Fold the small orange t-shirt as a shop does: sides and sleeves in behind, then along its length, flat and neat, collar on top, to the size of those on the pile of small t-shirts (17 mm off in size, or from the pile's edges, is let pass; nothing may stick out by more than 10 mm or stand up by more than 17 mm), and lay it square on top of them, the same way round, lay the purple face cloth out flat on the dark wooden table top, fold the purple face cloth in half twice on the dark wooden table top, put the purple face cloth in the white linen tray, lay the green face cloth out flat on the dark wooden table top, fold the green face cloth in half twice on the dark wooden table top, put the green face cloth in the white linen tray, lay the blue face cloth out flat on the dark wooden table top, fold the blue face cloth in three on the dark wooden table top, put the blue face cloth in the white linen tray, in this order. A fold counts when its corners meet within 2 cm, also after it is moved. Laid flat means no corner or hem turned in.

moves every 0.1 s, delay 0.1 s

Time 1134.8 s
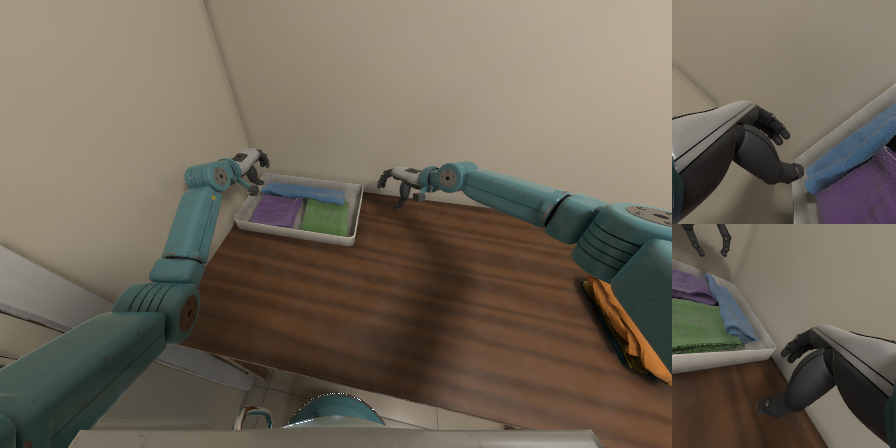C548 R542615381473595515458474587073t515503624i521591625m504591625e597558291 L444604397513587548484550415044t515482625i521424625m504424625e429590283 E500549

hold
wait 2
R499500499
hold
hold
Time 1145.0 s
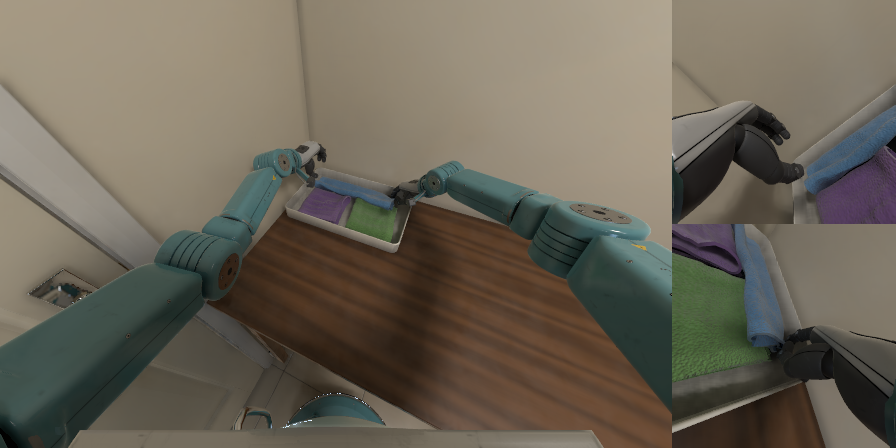C548 R560632384507600501470502595000t533578594i529610621m506541564e584561296 L487604404523587544466550420044t515482625i521424625m504424625e449573295 E500549

R504499503
R504497502
R504496501
R505492501e505492501
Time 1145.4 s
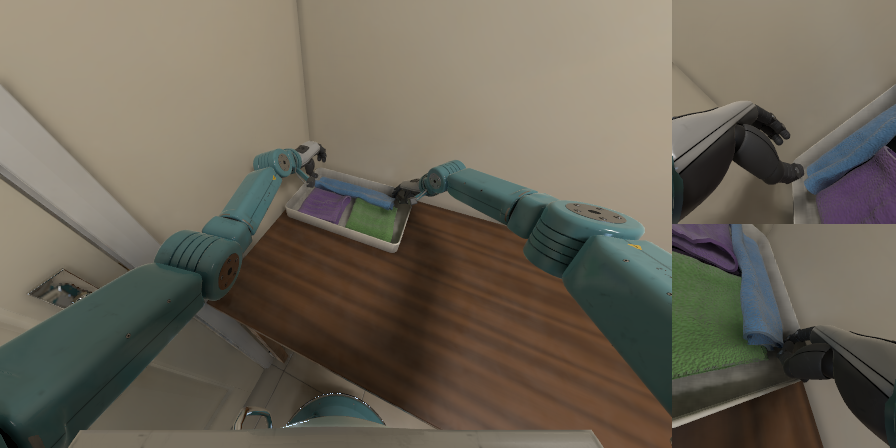C548 R561631385507600501470502595000t533578594i529610621m506541564e584561296 L487604404523587544466550420044t515482625i521424625m504424625e449573295 E500549

R504488499
R504483498
R503480495
R504477493
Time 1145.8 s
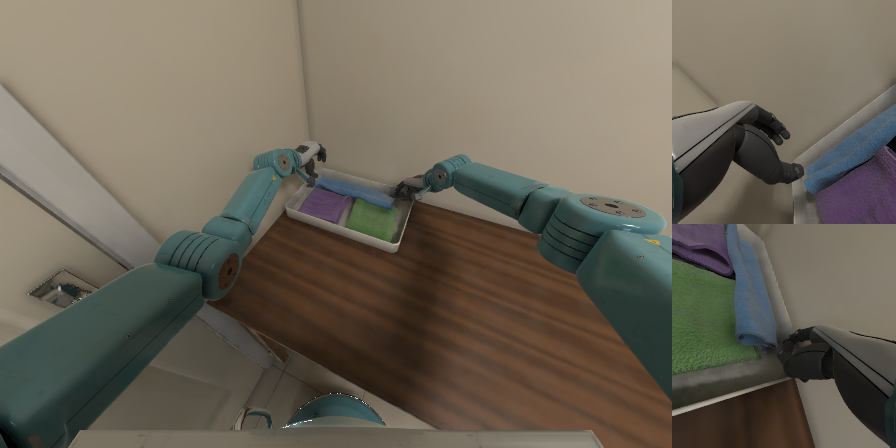C548 R563626384508600501470502595000t533578594i529610621m506541564e589556295 L487604404523587544466550420044t515482625i521424625m504424625e449573295 E500549

R504478489
R504480487
R503484486
R502489489
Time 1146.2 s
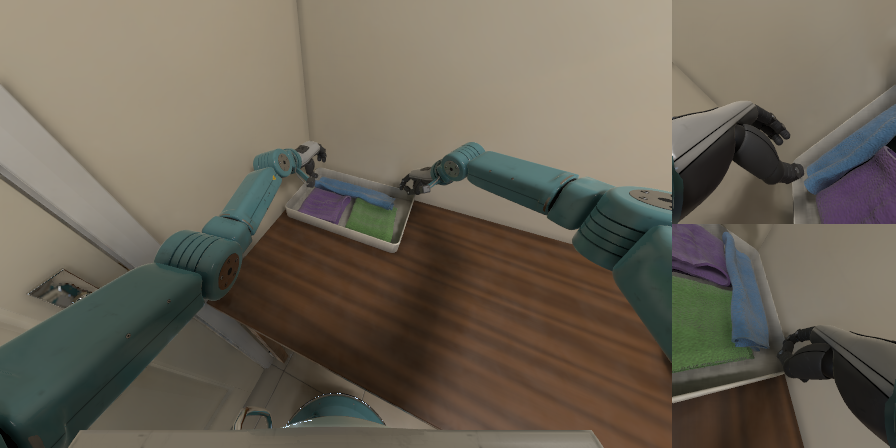C548 R564618381508600501470501595000t533578594i529610621m506541564e596552293 L487604404523587544466550420044t515482625i521424625m504424625e449573295 E500549

R501494492
R500497496
hold
R500500500
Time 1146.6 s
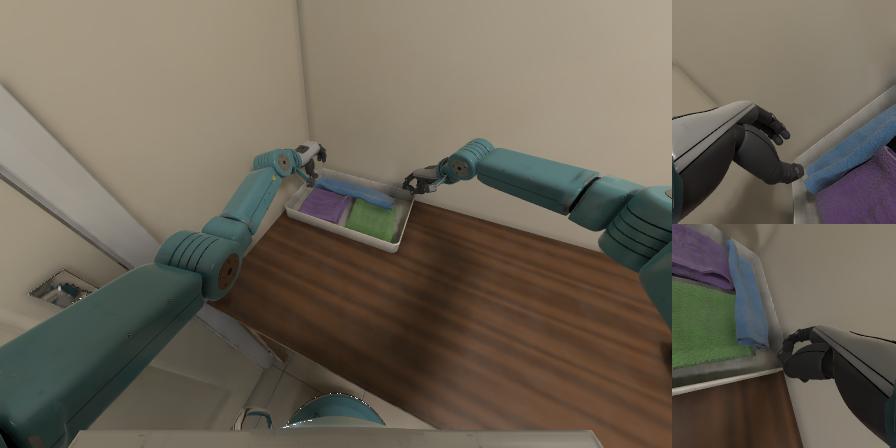C548 R565614377508600501470502595000t533578594i529610621m506541564e601550290 L487604404523587544466550420044t515482625i521424625m504424625e449573295 E500549

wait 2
Rt500498503m500499501
Rt499485515i498499501m500498512
Rt494456530i495498502m499510540
Rt489430528i494496503m499541556
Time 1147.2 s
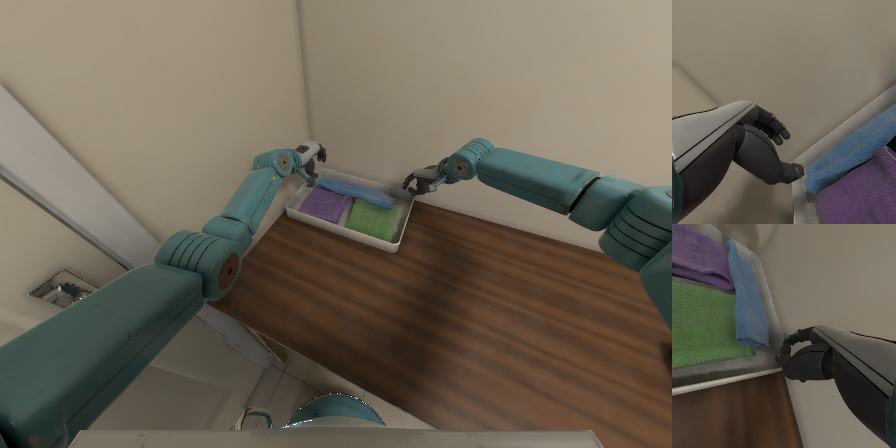C548 R565614377507600501470502595000t532562611i526609622m506538581e601550290 L487604404523587544466550420044t515482625i521424625m504424625e449573295 E500549

Rt486429513i495497502m498564545
Rt487451500i497497501m499555520
Rt492475496
Rm500511499
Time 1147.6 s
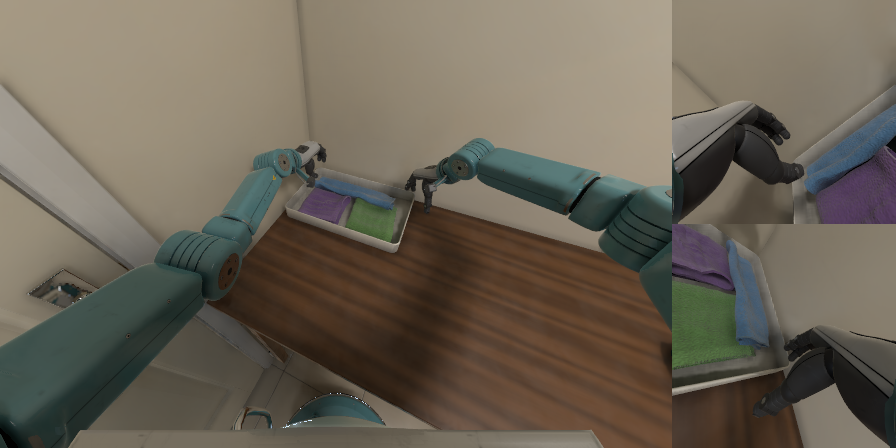C548 R565614377507600501470502595094t517494625i521606624m504600626e601550290 L487604404523587544466550420044t515482625i521424625m504424625e449573295 E500549

Rt499496499
hold
Rt500504501i500494501m500495500
R499499498501501500500t500506501
R498499498502501501500t500506501i500493501m500495500
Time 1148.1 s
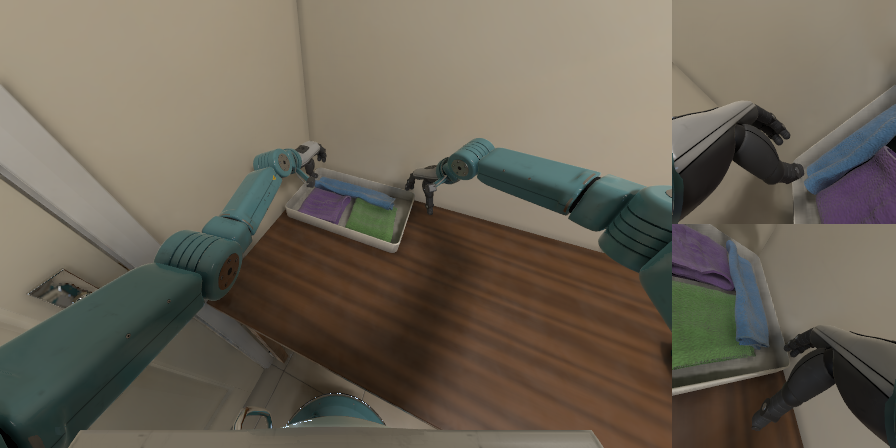C548 R565614377507600501470502595096t515488623i521604624m504605625e601550290 L487604404523587544466550420044t515482625i521424625m504424625e449573295 E500549

R496498498503502502500t500505500m500495500
R495498498505503502500i500495500m500495500
R493497498506503503500t500502500m500495500
R491497498507504504500t500506499i500495500m500495500
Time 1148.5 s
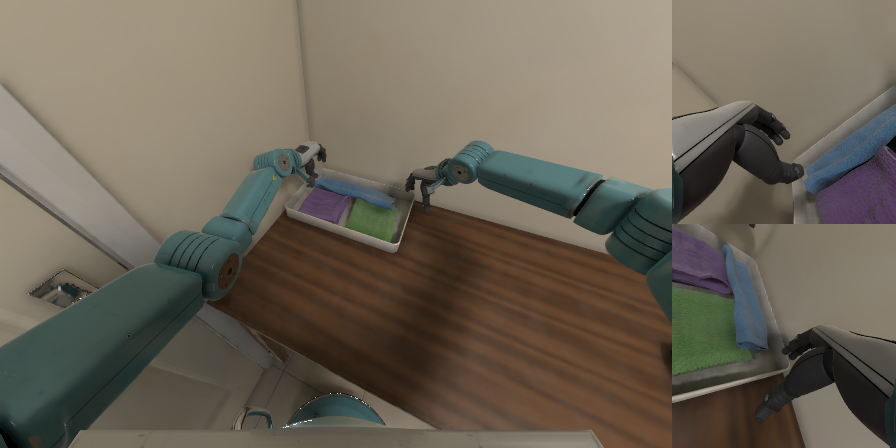C548 R563614376506600505473497596086t515496625i521596625m504598625e603551289 L487604404523587544466550420044t515482625i521424625m504424625e449573295 E500549

R490497498508504504500t500499499i500498500m500498500
R489498498510505504500t500505501i500493500m500496500
R488498499510505505500t500504500i500496500m500495500e505508494
R488497499511506506500i500495500m500495500e503510495
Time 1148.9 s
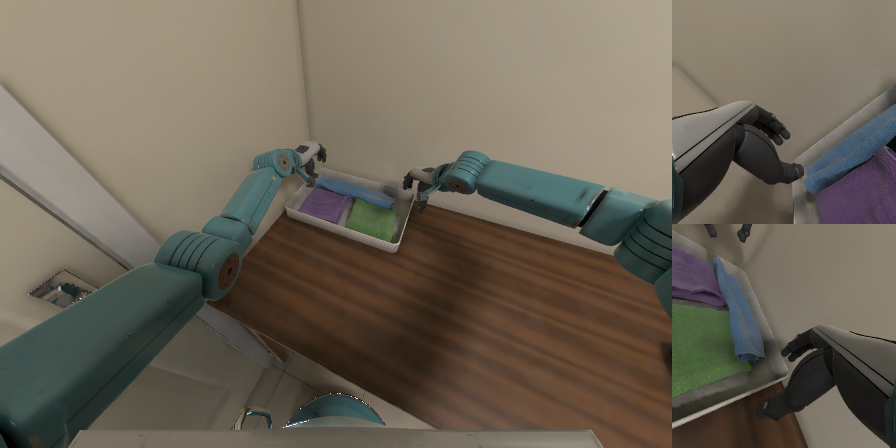C548 R558612376500598519481482596076t516500625i521589625m504592625e606554286 L487604404523587544466550420044t515482625i521424625m504424625e449574295 E500549

R488498499511506505500m500495500
R487499499511506505500t500504500i500496500m500495500
R485501500512506506500t499505500i500497500m500495500
R485503501512506506500i500495500m500495500
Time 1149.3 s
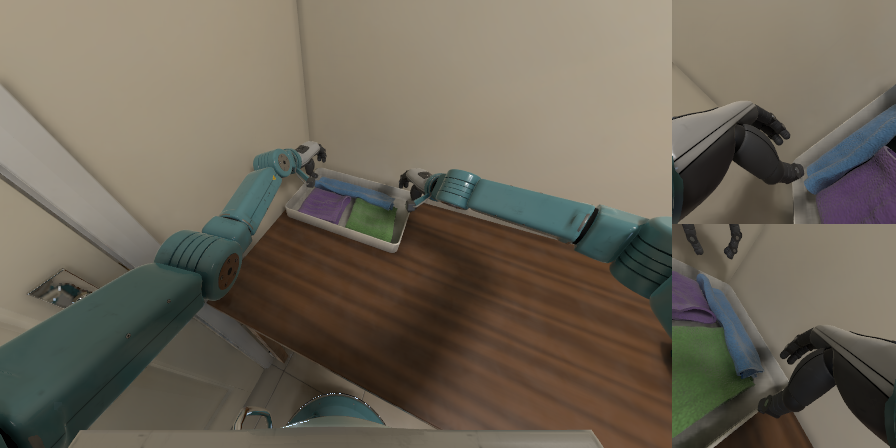C548 R553611376495594534491466593065t516505625i521585625m504586625e605561284 L487604404523587544466550420044t515482625i521424625m504424625e449573295 E500549

R485505500512506506500t500504500m500496500
R487506500511506505500t500504500i500495500m500495500
R491508498511506505500t500504500m500496500
R494509498511506505500t500504500i500495500m500495500
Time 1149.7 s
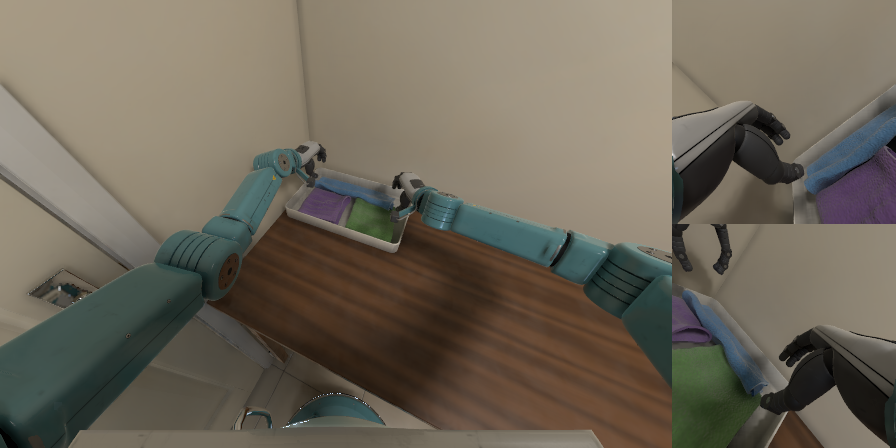C548 R547613377492587548501452588056t515509625i521580625m504581625e603569282 L487604404523587544466550420044t515482625i521424625m504424625e449573295 E500549

R496510497510505505500t500504500m500496500
R497510497509504504500t500509500i500495500m500495500
R499510497508504503500t500504500m500496500
R500509498507504503500t500504500
